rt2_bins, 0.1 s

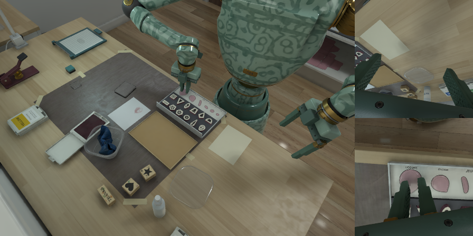R 301 -225 26, 1 1 -100, -5 100 1, 14. L 466 196 177, 21 -36 -91, 86 50 0, 100. Base. Camera 951 60 753, -54 -26 -80, -46 89 2

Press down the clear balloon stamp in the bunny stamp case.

0 128 127 128 128 128 128 223 128 128 128 128 128 128 23 128 128 128
